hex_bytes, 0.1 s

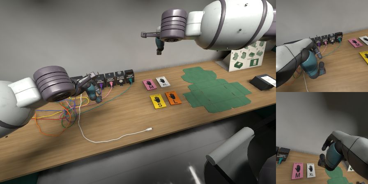R 119 288 602, 4 94 35, 12 -35 93, 6, tips 24 39 133, 27 77 136, 9 54 93. L -196 429 366, 33 94 7, 40 -7 -91, 6, tips 24 -40 133, 26 -77 135, 9 -54 93. Base. Head -27 47. Camera 657, 0 73 68, 100 0 0

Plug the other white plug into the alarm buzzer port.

800800800800800800F328008008008008008008008008008D785F8CB81683581AF3A800800800800800800800800800800800800800800
